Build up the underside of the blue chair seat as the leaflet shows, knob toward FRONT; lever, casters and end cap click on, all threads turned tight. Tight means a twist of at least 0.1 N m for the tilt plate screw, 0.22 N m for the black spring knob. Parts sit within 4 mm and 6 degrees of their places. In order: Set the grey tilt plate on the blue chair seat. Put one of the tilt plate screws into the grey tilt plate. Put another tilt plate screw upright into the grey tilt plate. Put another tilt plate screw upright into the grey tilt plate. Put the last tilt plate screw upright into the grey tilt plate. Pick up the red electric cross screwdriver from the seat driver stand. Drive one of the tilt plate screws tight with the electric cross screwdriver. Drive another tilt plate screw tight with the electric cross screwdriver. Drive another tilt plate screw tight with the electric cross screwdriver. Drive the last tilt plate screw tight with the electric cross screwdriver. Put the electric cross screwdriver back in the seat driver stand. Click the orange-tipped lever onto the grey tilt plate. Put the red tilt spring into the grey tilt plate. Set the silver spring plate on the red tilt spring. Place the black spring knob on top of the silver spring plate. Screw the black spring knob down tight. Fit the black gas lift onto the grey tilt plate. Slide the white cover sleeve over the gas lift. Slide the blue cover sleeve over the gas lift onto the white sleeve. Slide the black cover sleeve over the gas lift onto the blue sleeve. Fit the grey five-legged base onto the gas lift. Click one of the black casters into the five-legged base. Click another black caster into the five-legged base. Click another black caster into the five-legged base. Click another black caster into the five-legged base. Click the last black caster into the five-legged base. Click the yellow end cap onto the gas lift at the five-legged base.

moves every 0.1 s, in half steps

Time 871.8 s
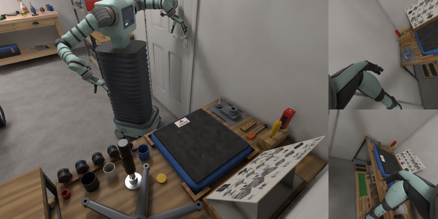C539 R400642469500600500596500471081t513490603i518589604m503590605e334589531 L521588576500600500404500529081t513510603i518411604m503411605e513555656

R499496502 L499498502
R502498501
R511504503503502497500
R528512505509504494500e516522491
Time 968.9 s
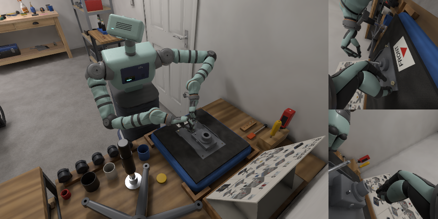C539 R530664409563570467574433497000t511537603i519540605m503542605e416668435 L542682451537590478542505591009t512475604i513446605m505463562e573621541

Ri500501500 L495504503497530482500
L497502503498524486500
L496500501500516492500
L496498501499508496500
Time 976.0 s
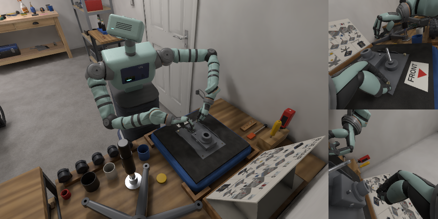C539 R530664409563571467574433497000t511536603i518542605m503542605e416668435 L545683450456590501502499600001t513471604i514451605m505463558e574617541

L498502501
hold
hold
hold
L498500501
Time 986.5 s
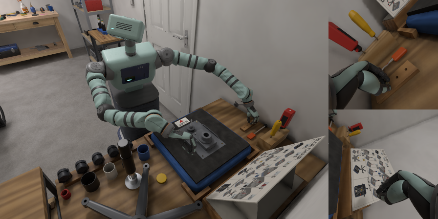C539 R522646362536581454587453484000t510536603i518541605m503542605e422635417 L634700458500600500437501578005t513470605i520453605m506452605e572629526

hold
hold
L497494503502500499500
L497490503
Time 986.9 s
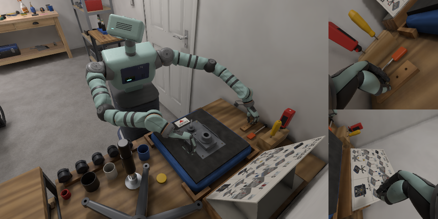C539 R522646362536581454587453484000t510536603i518541605m503542605e422635417 L634699458500600500437500578005t513470605i521453605m506452605e572628526

L496486501
L496478501
L494470502
L491462496
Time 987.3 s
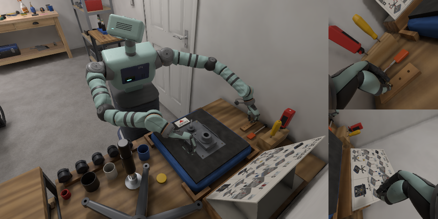C539 R522646362536581454587453484000t510536603i518541605m503542605e422635417 L634696458501600500437500578005t513470605i521453605m506452605e572626527

L484454486501502502500
L465452462499508502500
L447456442499514502500
L438462430499514502500e495486466
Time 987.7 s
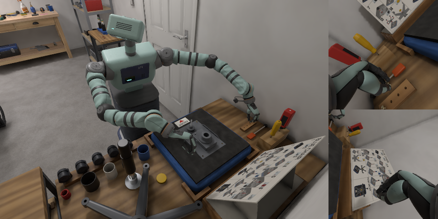C539 R522646362536581454587453484000t510536603i518541605m503542605e422635417 L626686448499600500443499582005t513470605i520453605m506452605e573621526

L433464427499514502500e493486460
L429466428501514502500
L427470431501514502500
L425472431499514502500
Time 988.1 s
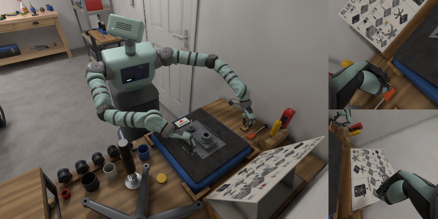C539 R522646362536581454587453484000t510536603i518541605m503542605e422635417 L611680431497600500452499588005t513470605i520453605m506452605e572618519

L425474431499512502500t501497499
L424476433498512501500
L421478436498512501500
L419480437498514501500e480498447
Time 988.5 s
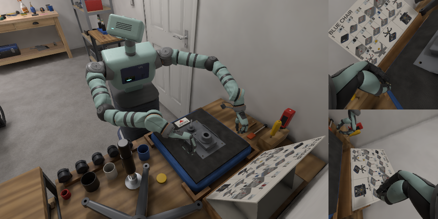C539 R522646362536581454587453484000t510536603i518541605m503542605e422635417 L594676416497600500461499592005t513469605i521453605m506452605e569617510

L419482437498514501500
L415486440500512500500
L414490442500514500500
L413492447498514499500
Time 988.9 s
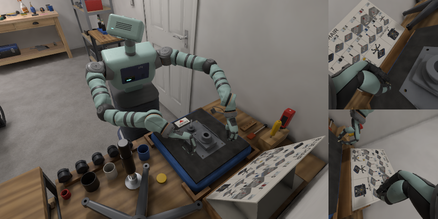C539 R522646362536581454587453484000t510536603i518541605m503542605e422635417 L576674402497600500471499596005t513469605i521453605m506452605e564617499

L410494450498514499500
L408500452499516498500
L407506457499518498500e461508446
L405518463499518498500
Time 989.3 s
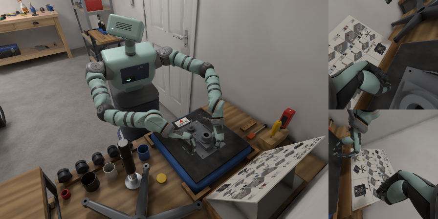C539 R522646361536581454587453484000t510536603i518541605m503542605e422635417 L556675391498600500483500599005t513469605i521453605m506452605e557618489

L411526470501518496500
L433524481501516496500
L456518491499510498500
L477508498
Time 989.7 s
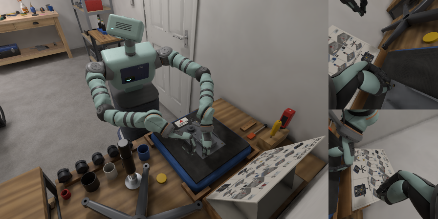C539 R522646361536581454587453484000t510536603i518541605m503542605e422635417 L543681387500600500493500600005t513469605i521453605m506452605e551621482

L492500502500502500500
hold
L499496502
hold
L499500502
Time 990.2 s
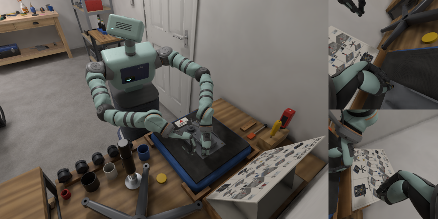C539 R522646361536581454587453484000t510536603i518541605m503542605e422635417 L543681386500600501493499600005t513469605i521453605m506452605e551622482

L499506504
L499508504
L499504502
L499500502
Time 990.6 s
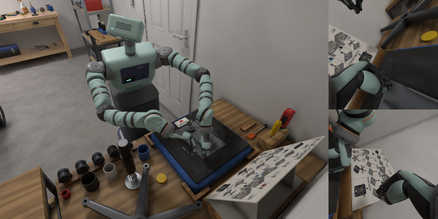C539 R522646361536581454587453484000t510536603i518541605m503542605e422635417 L543683386500600501493499600005t513469605i521453605m506452605e551623482

hold
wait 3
L499496504
L499498504
hold
